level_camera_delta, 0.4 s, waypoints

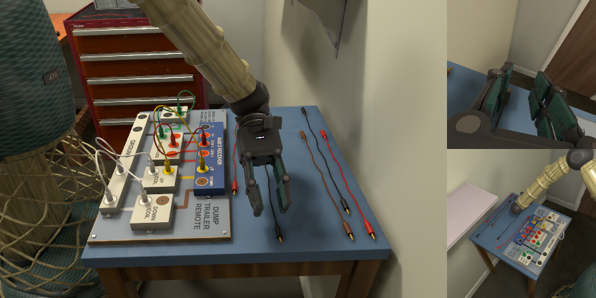R 70 419 424, 12 45 -89, -99 1 -13, 36. Camera 493, -2 58 82, 100 3 0

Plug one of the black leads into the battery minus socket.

R517526500485517500500
